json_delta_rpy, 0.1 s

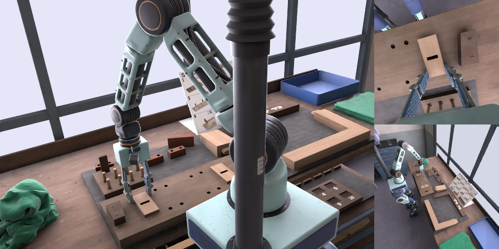R 414 144 64, -4 1 -100, 9 100 0, 51. Base. Camera -449 490 731, 76 -49 -43, -56 -82 -7

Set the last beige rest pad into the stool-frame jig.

{"arm": {"grip": 0.46}}
